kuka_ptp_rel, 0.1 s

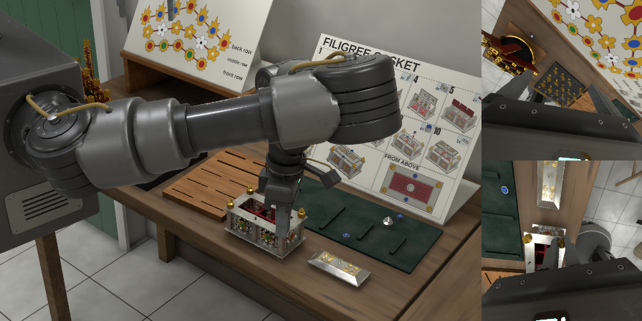R joints 111 45 -120 127 -70 4 45, 424 -302 74, 0 0 -100, -82 -57 0, 13. L joints 143 27 -143 96 -62 43 -173, 535 318 288, 0 0 -100, 64 -77 0, 110. Torso joints 622. Base. Camera -223 -975 788, 54 66 -52, 78 -63 1

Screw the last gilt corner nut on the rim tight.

R: PTP_REL {A1 -0.48, A2 0.13, A3 0.72, A4 -0.08, A5 -0.52, A6 -0.06, A7 11.68}
R: GRIP(0.0)
